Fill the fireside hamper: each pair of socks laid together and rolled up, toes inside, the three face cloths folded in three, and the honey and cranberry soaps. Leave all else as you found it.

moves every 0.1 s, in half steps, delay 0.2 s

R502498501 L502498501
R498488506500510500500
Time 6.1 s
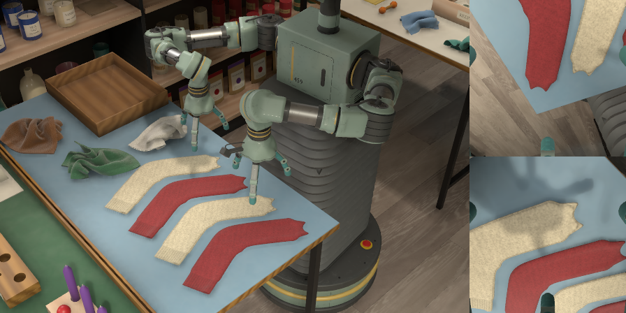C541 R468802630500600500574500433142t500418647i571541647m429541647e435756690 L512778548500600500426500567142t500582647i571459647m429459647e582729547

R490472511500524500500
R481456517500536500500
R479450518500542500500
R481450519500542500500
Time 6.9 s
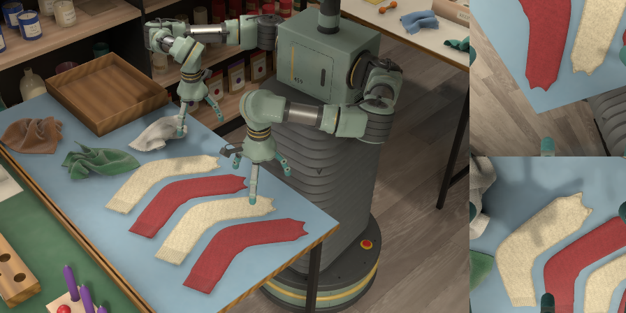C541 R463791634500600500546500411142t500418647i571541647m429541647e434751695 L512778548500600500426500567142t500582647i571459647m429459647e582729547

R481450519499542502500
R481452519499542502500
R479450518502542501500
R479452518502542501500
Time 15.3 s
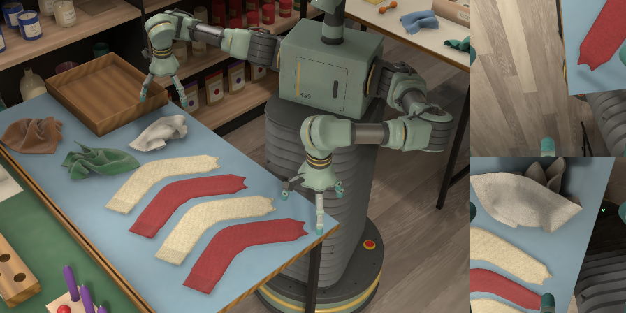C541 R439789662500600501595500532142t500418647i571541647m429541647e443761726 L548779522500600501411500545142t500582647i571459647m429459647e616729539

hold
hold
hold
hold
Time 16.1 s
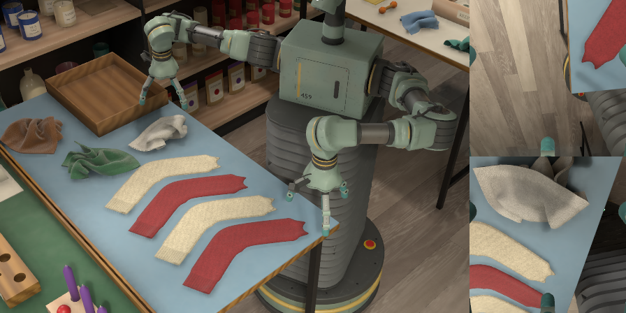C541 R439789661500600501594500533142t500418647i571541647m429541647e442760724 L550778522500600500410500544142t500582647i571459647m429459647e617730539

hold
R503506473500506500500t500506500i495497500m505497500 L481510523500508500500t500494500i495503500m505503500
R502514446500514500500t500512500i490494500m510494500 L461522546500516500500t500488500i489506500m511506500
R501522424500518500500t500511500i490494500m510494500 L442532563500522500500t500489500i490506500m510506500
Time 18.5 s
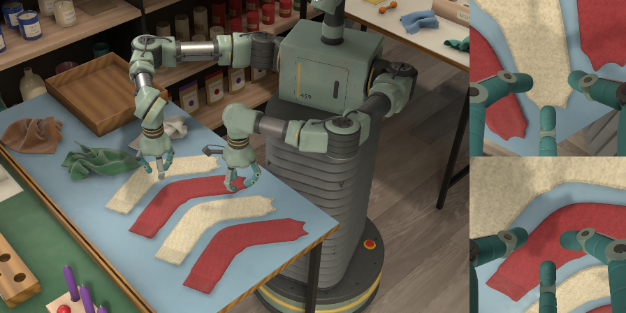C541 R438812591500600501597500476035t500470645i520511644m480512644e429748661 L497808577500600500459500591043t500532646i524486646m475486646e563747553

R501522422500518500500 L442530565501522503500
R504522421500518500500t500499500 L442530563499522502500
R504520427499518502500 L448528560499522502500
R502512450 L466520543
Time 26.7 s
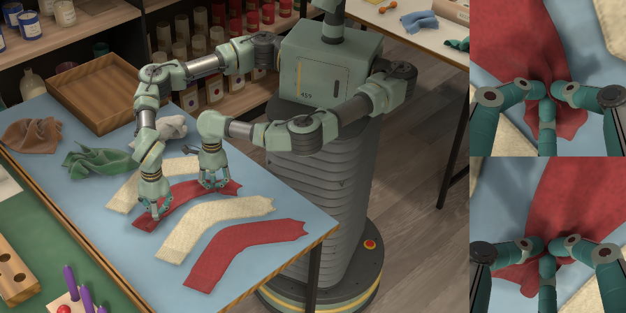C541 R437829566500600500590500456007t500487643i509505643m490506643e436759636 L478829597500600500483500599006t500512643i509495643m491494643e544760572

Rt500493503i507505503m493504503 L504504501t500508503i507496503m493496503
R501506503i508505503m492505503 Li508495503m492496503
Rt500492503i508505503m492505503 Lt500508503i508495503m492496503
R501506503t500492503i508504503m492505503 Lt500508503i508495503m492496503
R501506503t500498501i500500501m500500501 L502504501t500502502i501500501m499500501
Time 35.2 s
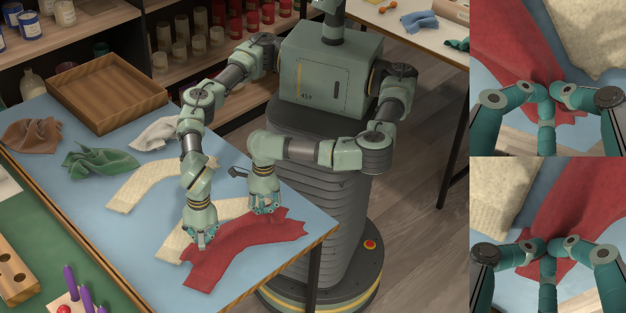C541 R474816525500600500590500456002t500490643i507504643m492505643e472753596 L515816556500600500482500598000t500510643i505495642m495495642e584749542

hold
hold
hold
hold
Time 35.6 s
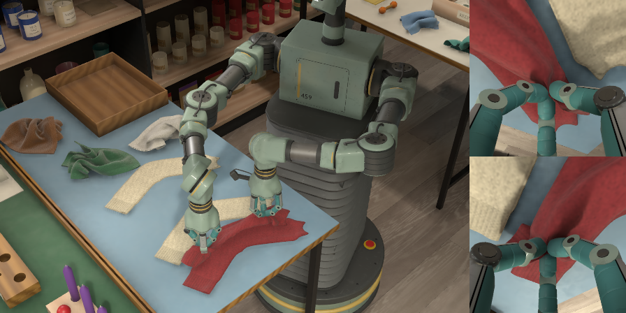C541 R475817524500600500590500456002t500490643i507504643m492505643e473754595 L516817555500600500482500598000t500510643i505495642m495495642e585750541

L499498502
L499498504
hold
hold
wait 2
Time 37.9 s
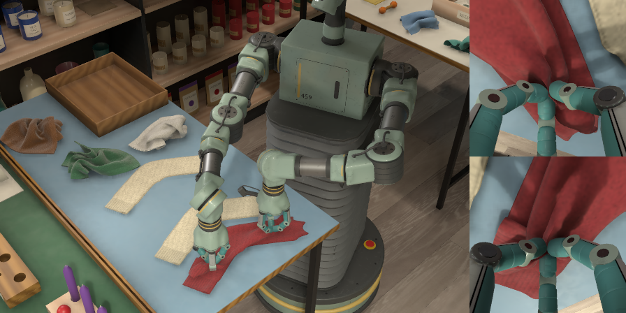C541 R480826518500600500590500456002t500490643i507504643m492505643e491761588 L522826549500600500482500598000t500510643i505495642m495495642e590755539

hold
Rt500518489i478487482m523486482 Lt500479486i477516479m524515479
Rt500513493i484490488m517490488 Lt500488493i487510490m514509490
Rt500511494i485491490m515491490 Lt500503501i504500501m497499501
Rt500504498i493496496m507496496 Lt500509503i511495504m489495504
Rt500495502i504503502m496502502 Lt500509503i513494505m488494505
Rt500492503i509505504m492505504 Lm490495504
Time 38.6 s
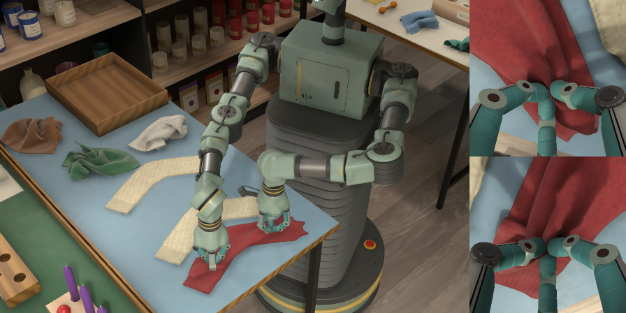C541 R480826518500600500590500456003t500489644i507504643m492504643e490761588 L522826549500600500482500598002t500512644i506495643m493495643e590756539

Rt500491503i510506504m491506504 Lt500502501i504498502m496498502
Rt500495502m493504502 Li501500500m499500500
Ri503502500m497502500
hold
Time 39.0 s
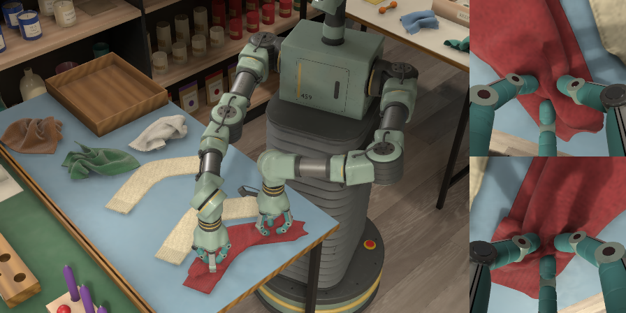C541 R480826518500600500590500456020t500482647i515509647m485509647e490761588 L522826549500600500482500598023t500519647i517490647m483490647e590756539

Rt500495500i503502500m497502500 Lt500504500i503498500m497498500
Rt500494499
Li503498500
Rt500496500
Rt500496501i504502500m496502500 Lt500504500i505498500m496498500
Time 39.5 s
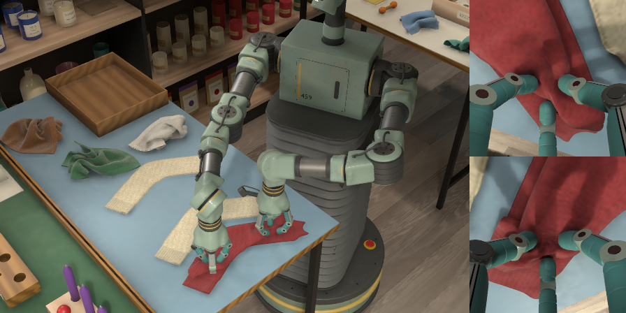C541 R480826518500600500590500456028t500478647i519511647m481511647e490761588 L522826549500600500482500598026t500522647i518489646m481489647e590756539

Lt500504500i504498500
Rt500498500
hold
Rt500496500i504502500m496502500 Lt500504500i504498500m496498500
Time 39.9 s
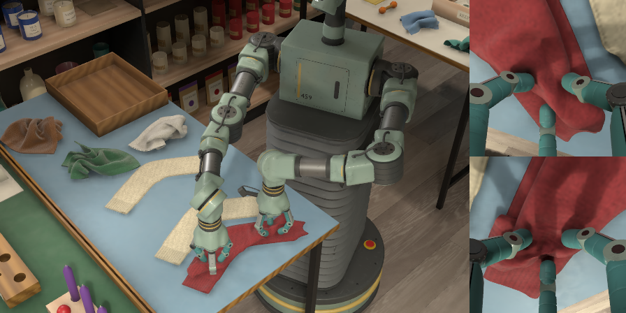C541 R480826518500600500590500456035t500473647i522513647m478513647e490761588 L522826549500600500482500598034t500526647i522488646m478487647e590756539

Rt500495500
Rt500495500
hold
Rt500494500i503502500m497502500 Lt500504500i504498501m497498500
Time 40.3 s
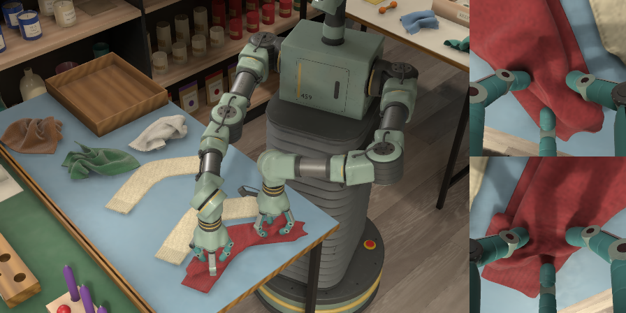C541 R480826518500600500590500456044t500469646i526515647m474515647e490761588 L522826549500600500482500598043t500530647i525486646m474485647e590756539

Ri503502500 Lm497498500
Li503498500
Rt500500501
Rt500502501
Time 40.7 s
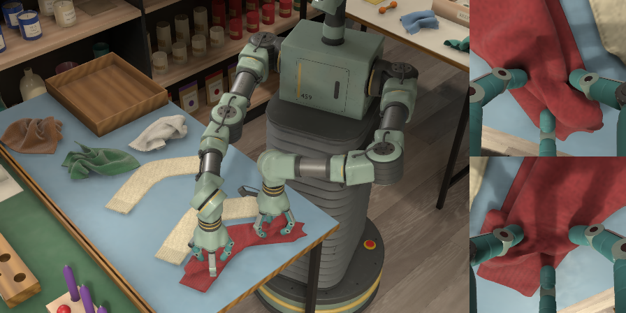C541 R480826518500600500590500456052t500464646i529516647m471517647e490761588 L522826549500600500482500598050t500534647i528484647m471483647e590756539

Rt500502500i496498499m504498499
Rt500506498i491495497m509495497
Rt500504498i492496498m508495498
Rt500502499i496498499m504498499
Ri500500501m500500501
Rt500500501
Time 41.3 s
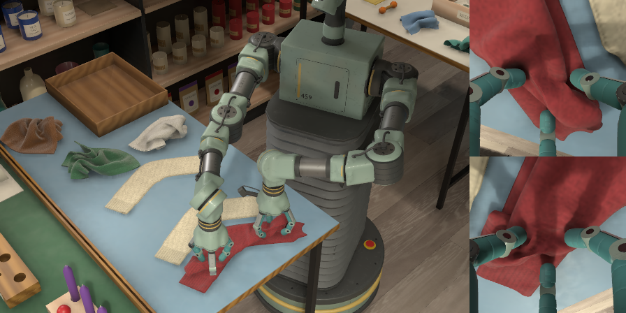C541 R480826518500600500590500456040t500469645i523513645m478513645e490761588 L522826549500600500482500598051t500534647i529483646m471483647e590756539

Rt500499501i501501501
Rt500500501
R503494510 L501494503
R502472511 L499472502
R504446514 L499444502
R505426516 L499422502
R505424521t500498500i507503501m493504501 L501416504
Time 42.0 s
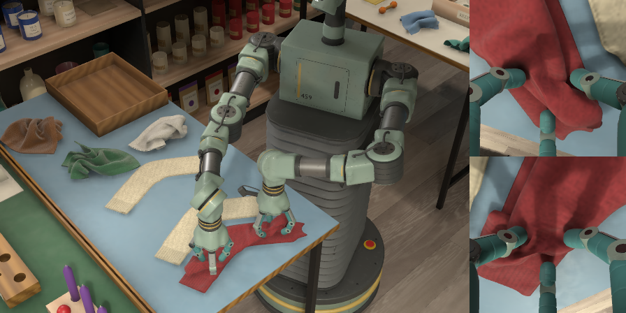C541 R480826518500600500590500456040t500468647i523514646m477513646e489760588 L522825549500600500482500598051t500534647i529483646m471483647e590755539

R505426521 L501414503
R505432521t500498500 L499418502e498456506
R505452516 L500442500
Ri501501500
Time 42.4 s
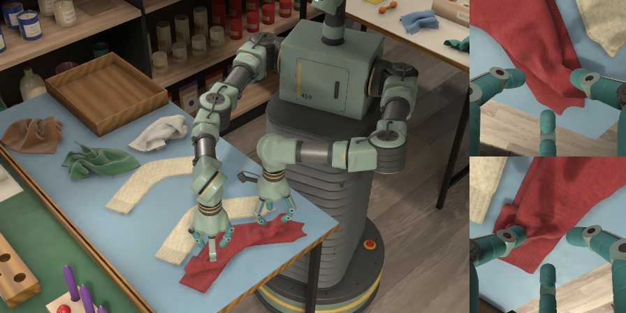C541 R481812520500600500590500456047t500467647i527515646m473516647e482751591 L522811549500600500482500598051t500534647i529483646m471483647e591745540

L501492503
L501498503
hold
hold
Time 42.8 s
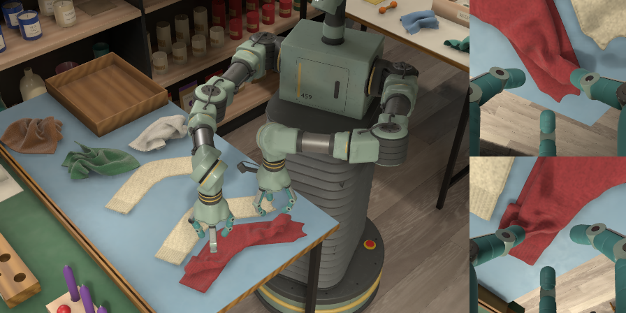C541 R481807521500600500590500456052t500466647i529517647m471517647e479748593 L521804549500600500482500598051t500534647i529483646m471483647e591741540

hold
hold
R502496507
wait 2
R500498506
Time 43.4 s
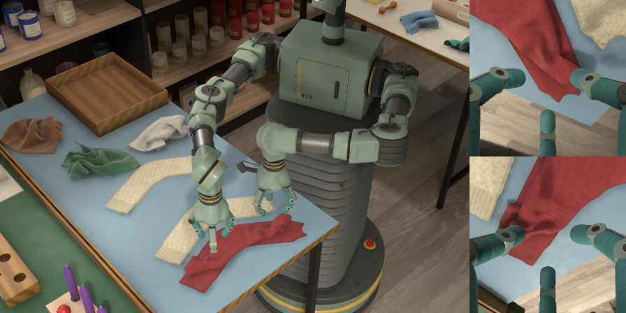C541 R481807521500600500590500456052t500466647i530517647m471517647e479748593 L521804549500600500482500598051t500534647i529483646m471483647e591741540

hold
hold
R496502501498512499500t500502499i497498499m503498499 L504502506500486500500t500499500i499500500m501500500
R490504499494526498500t500509497i488493496m512493496 L508504509500472500500
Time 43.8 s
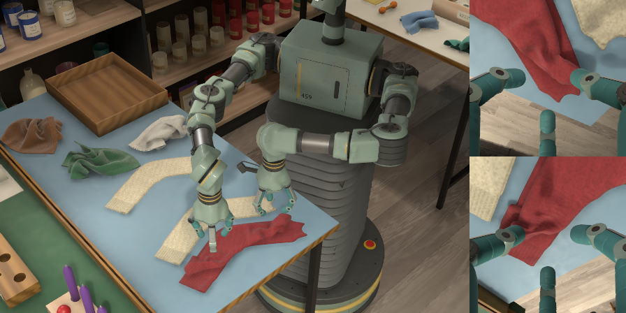C541 R481807522500600500590500456052t500466647i530517647m471517647e478747593 L521804549500600500482500598051t500534647i529483646m471483647e591741540

R485508495492534499500t500503500i496498499m504497499 L511508512500460500500
R482506496490536499500t500510498i488493496m512493496 L510506514500458500500
R483508494490538499500t500498502i504502502m496503502 L510508514500458500500
R480506495490538499500m495503502 L508506513500458500500
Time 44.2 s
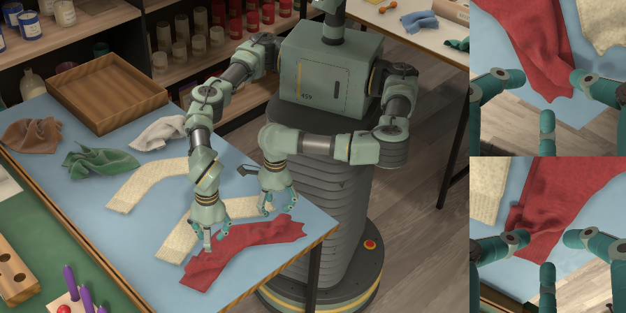C541 R479808520500600497582498443037t500472645i523513645m478513645e477749594 L523806550500600500466500594050t500533647i528483646m472483647e592743540

R483508494490538499500i507504503 L510508514500458500500
R482508496492536499500 L511508512500458500500
R483508494492536497500t500499500 L511508512500458500500
R485506495491536497500 L510508514500458500500
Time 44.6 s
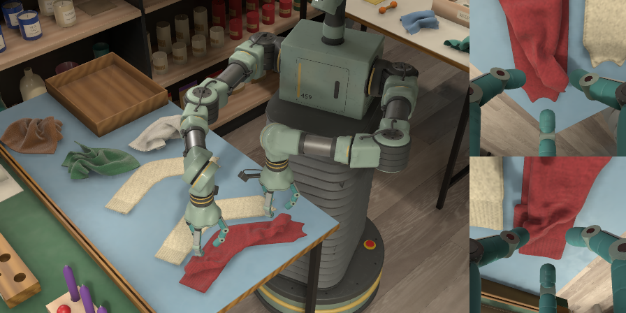C541 R475810519500600491566493425043t500470647i526515646m474515646e474751595 L524807552500600500442500581050t500533647i528483646m472483647e593745539

R483506494490538499500 L510508514500460500500
R482508496490538499500 L510508514500460500500
R483508494492536499500 L510506514500460500500
R483508494492536499500 L510508514500458500500e501528498
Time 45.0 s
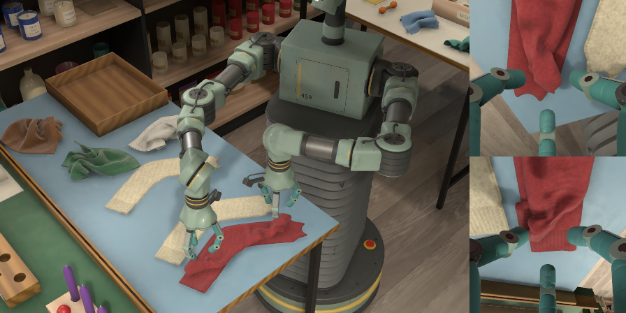C541 R472812517498599485547488413044t500470647i526515647m474515646e471753596 L526809554500600500423500564050t500533647i528483646m472483647e594748539

R483506494492536499500 L510508514500458500500
R483506494490538499500 L511508512500458500500
R483508494490538499500 L511508512500458500500
R485508495490534499500 L509506511500462500500
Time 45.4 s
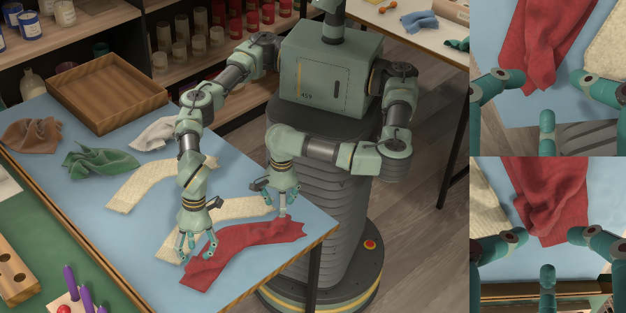C541 R468813515495598481526483405044t500470647i526515647m474515646e470755597 L527811556500600500409500541050t500533647i528483646m472483647e595752538

R491504497494522500500 L508504509500474500500
R496500501
R501496503500504500500 L501498503
hold
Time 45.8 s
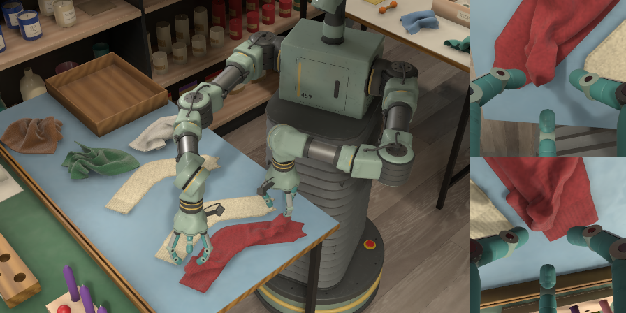C541 R465815513492597477507478403044t500470647i526515647m474515646e469757598 L529812558500600500402500521050t500533647i528483646m472483647e596755538

R503496503500500500500 L499498502500500500500
R502500505 L502500501
R502508505 L503506499
R504518506 L506516496
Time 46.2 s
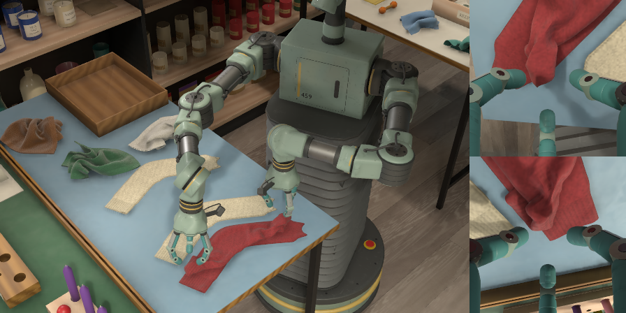C541 R465815513492597478506478403044t500470647i526515647m474515646e470757598 L529813558500600500402500521050t500533647i528483646m472483647e596755538

R504526506 L506522494
R506530506 L507526492
R504536506 L506534496
R503542503 L503540499
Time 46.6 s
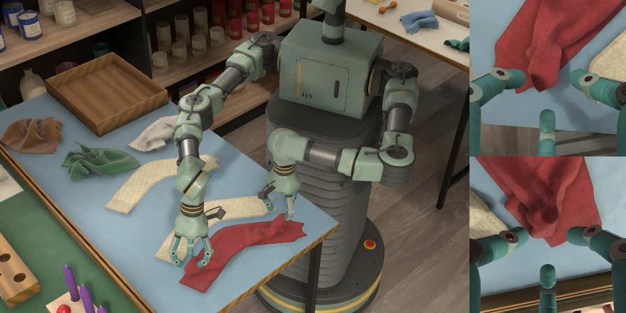C541 R466819514492597478507478403044t500470647i526515647m474515646e469759598 L529816557500600500402500521050t500533647i528483646m472483647e597757538

R501532503 L501532503
hold
hold
hold
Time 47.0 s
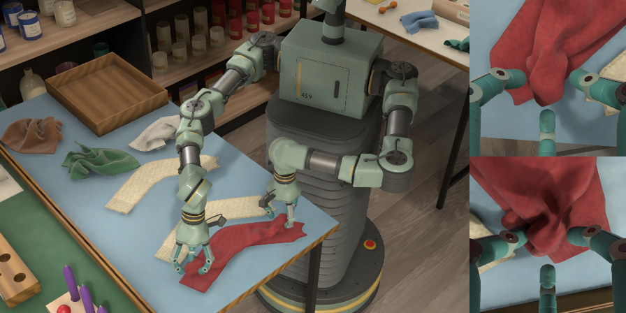C541 R466826514492597478507478403044t500470647i526515647m474515646e470763598 L530822556500600501402500521050t500533647i528483646m472483647e597761538

hold
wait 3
R501496503
hold
hold
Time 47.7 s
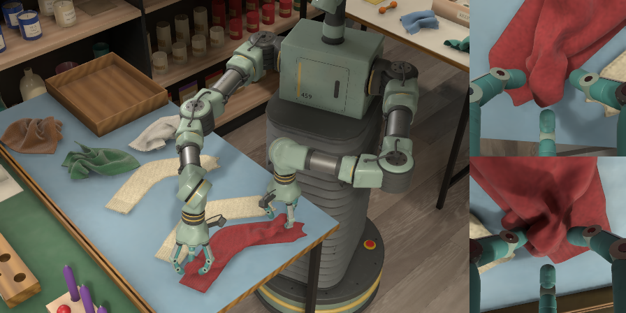C541 R466826514492597478507478403044t500470647i526515647m474515646e470763598 L530822556500600500402500521050t500533647i528483646m472483647e597762538

hold
Rt500501500i499500500m501500500 Lt500498499i499501499m502502499
Lt500493498i492505498m509506497
Lt500498500i498501500m503502500
Lt500493498i492505497m509505497
Lt500502501i502499501m498499501
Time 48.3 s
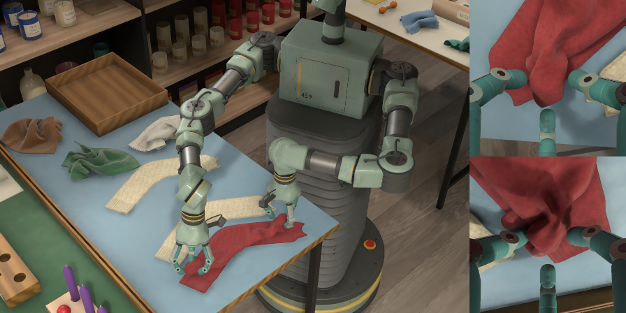C541 R466826513492597478507478403043t500470647i526515647m474515646e470763598 L530822556500600500402500521045t500531646i526485646m474485646e597762538

Lt500501501m497498501
Rt500502500i498499500m501499500 Lt500502501i503499502m498499501
Rt500507498i491495497m508495497 Lt500494498i493504498m508504498
Rt500502499i497498499m502498499 Lt500487495i484509493m516509493
